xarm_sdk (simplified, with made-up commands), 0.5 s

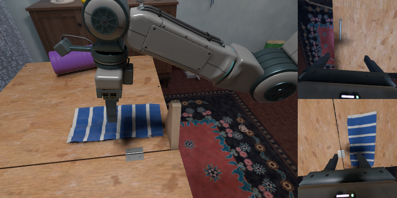R 653 -324 996, 10 0 -99, 0 -100 0, 60. L 725 240 1069, 0 0 -100, 0 -100 0, 110. Camera 588 -12 1276, -5 -76 -64, -100 8 -2
right.set_servo_cartesian([653.5, -324.4, 995.7, 179.8, -5.9, -0.2])
right.set_gripper_position(466)
left.set_servo_cartesian([725.1, 239.8, 1069.5, -179.9, 0.0, 0.0])
left.set_gripper_position(850)

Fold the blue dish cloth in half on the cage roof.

finish()
